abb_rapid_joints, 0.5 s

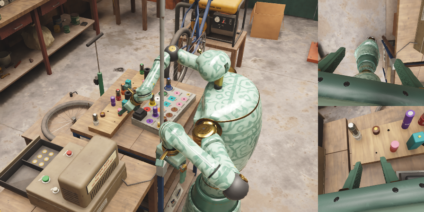R joints 110 12 -113 98 -146 83 79, 571 -27 151, 65 -3 -76, -9 -100 -3, 41. L joints 84 126 -37 131 -118 153 -163, 152 452 334, 0 -1 -100, 90 -43 0, 110. Torso joints 347. Base. Camera -83 1302 1390, 24 -73 -64, -95 -31 0
T_ROB_R: MoveAbsJ [110.2,12.4,-113.2,98.2,-146.2,83.1,79.0], vmax, fine, tool0;
T_ROB_R: g_MoveTo 41.4;
T_ROB_L: MoveAbsJ [83.9,125.7,-37.3,131.1,-117.7,152.9,-162.7], vmax, fine, tool0;
T_ROB_L: g_MoveTo 110.0;
Set_torso [346.6];
Set_base [0.0,0.0,0.0];

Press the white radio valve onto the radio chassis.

T_ROB_R: MoveAbsJ [100.8,8.5,-108.9,67.2,-133.5,51.4,49.7], vmax, fine, tool0;
T_ROB_L: MoveAbsJ [84.1,125.6,-37.6,131.2,-117.8,152.7,-162.5], vmax, fine, tool0;
Set_torso [347.7];
